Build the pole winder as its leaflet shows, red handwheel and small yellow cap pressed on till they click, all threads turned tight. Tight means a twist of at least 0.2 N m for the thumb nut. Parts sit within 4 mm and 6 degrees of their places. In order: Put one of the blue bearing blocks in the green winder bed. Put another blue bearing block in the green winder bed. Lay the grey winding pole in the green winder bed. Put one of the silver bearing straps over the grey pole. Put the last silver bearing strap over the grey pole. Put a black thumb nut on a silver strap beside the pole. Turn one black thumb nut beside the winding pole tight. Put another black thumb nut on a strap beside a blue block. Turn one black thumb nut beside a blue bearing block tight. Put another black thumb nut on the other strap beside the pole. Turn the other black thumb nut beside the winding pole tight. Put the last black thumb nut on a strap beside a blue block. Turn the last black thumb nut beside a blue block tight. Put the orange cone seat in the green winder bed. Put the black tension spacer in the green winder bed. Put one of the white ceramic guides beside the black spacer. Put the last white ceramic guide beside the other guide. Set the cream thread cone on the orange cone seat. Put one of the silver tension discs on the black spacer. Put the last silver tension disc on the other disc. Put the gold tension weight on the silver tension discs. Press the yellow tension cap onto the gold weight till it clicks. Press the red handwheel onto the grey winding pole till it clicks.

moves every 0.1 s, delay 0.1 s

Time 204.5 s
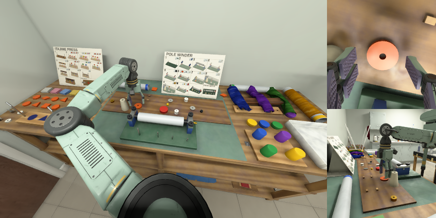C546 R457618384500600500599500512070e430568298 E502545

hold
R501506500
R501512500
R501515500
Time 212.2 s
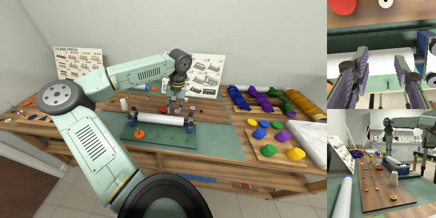C546 R518599349499600500597501475038e439547302 E502545

R550497524501503499500
R549497524501503499500
R548498524501503500500
R550500525501504500500
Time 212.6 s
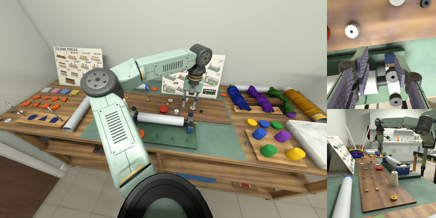C546 R539598359500600499596500471038e457546317 E502545

R547507523501504500500
R544517522501504499500
R537529519501504499500
R525539513501504499500
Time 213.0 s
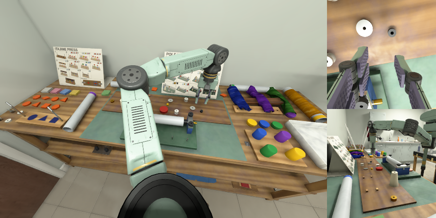C546 R558602369500600499594500465038e477549327 E502545

R515540508501504499500
R506533504
R501520502501501500500
R499508500
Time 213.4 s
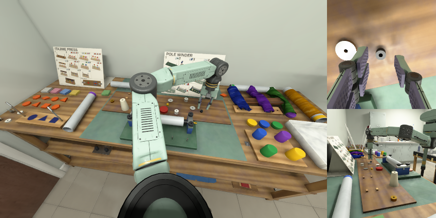C546 R564616371500600500592500461038e484557330 E502545

hold
hold
hold
hold
R499507500
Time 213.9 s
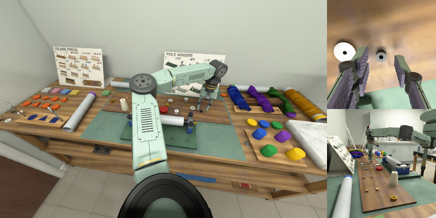C546 R564617371500600500592500461038e484558331 E502545

R498514499
R499516499e498504500
R500513500
R500508500
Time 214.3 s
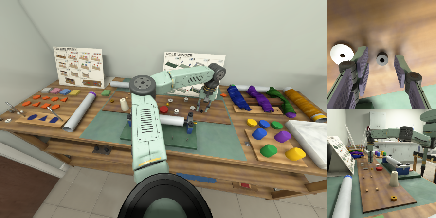C546 R564622371500600500592500461038e483559331 E502545

hold
hold
hold
R500500500500500500462
hold
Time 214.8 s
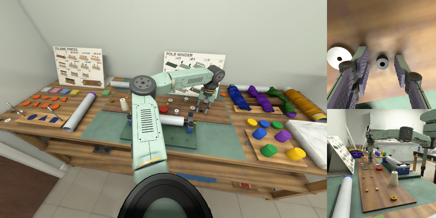C546 R564624371500600500592500461038e483559331 E502545

hold
hold
hold
hold
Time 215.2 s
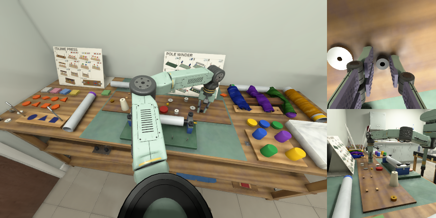C546 R564624371500600500592500461019e483559331 E502545

hold
hold
hold
hold
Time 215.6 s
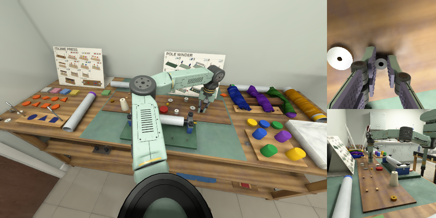C546 R564624371500600500592500461016e483560331 E502545

R500494500
R500483499
R497469498
R493457495
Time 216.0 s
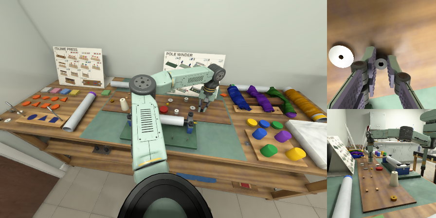C546 R564621371500600500592500461015e483558331 E502545

R485454490
R476458483499498500500
R467468477499496500500
R460479472499495500500
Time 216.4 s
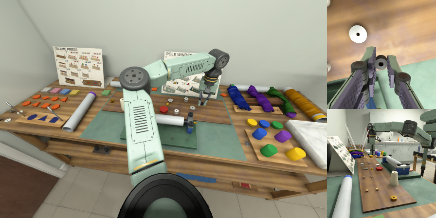C546 R559605368500600501592500461015e477549327 E502545

R455490469499495500500
R454498468499495501500
R453503467499494501500
R454505468499494500500
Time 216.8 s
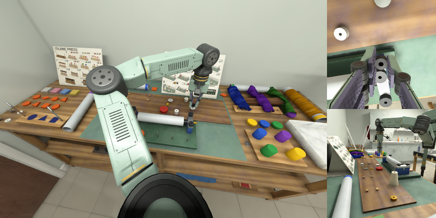C546 R540597355500600501595500469015e458545317 E502545

R454505468499495500500e456501464
R453505467498495500500e459501461
R454504467498495501500
R454504468499495501500
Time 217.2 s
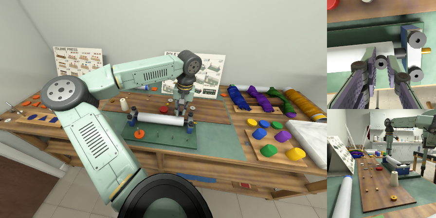C546 R521599341500600501597500476015e440545302 E502545

R455505468499495500500
R456505469499495500500
R462503474499496500500
R472503480499497500500
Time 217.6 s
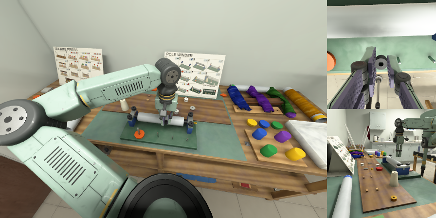C546 R505600330501600501598500482015e425549282 E502545

R483502488
hold
R498500499500500501500
hold
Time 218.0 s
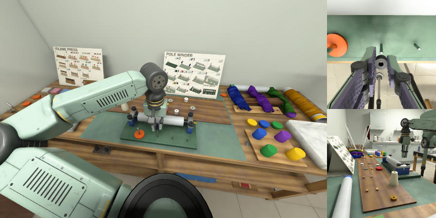C546 R494601322501600500599499486015e420552272 E502545

hold
R500509500
R501516499
R501518499
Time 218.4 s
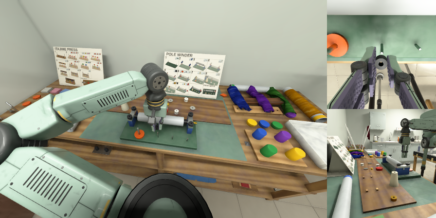C546 R494601322500600500599500486015e420553273 E502545

R500515500
R500512500
R500510500
R500512500e499502499
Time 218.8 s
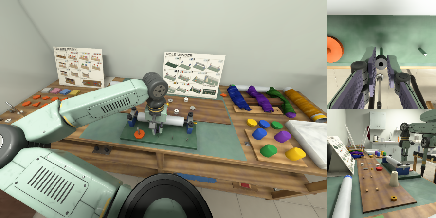C546 R495609322500600500599500486015e419556273 E502545

R500516500
R500518500
R500519500
R500517500
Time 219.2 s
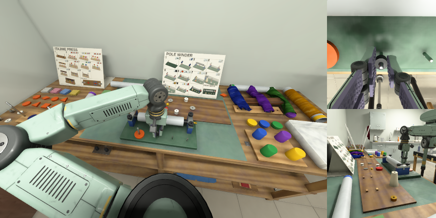C546 R495614322500600500599500486015e419558273 E502545

R500514500
R500509500
hold
hold
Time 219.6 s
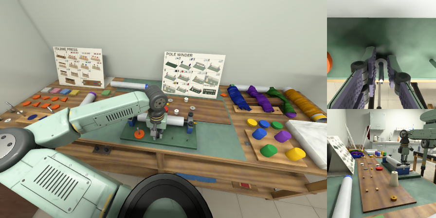C546 R495621322500600500599500486015e418560274 E502545

R500501500500500500514
hold
hold
hold
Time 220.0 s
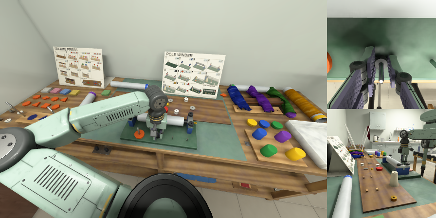C546 R495621322500600500599500486021e418560274 E502545

hold
hold
R500499500
R500491500
R500480500
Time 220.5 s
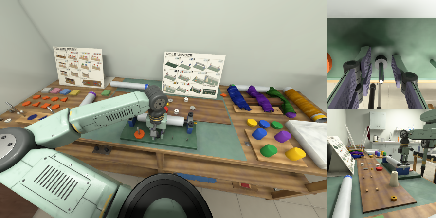C546 R495621322500600500599500486030e418560274 E502545

R500466500
R501459502500500500516
R507459512
R514465523
